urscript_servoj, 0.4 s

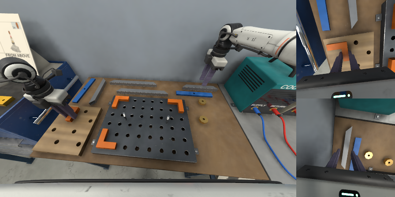R joints 99 31 -112 47 -73 82 -72, 620 -338 921, 1 -1 -100, -100 9 -1, 45. L joints 111 75 -119 112 -88 80 31, 394 380 891, -1 0 -100, -9 -100 0, 24. Torso joints 352. Base. Head 0 50. Camera 147 0 1316, 64 0 -77, 0 -100 0
servoj([1.7281, 0.5419, -1.9596, 0.8140, -1.2667, 1.4387, -1.2529]) # right
rq_move(166) # right
servoj([1.9376, 1.3086, -2.0799, 1.9628, -1.5422, 1.3997, 0.5333]) # left
rq_move(208) # left
set_torso([0.352])
set_base([0.000, 0.000, 0.0000])
set_head([0.0012, 0.8722])

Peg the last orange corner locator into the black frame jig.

servoj([1.7271, 0.5443, -1.9599, 0.8176, -1.2672, 1.4361, -1.2519]) # right
servoj([1.9830, 1.3064, -2.1117, 1.9668, -1.5278, 1.4063, 0.5336]) # left
rq_move(255) # left
set_torso([0.353])
set_base([0.000, 0.000, 0.0004])
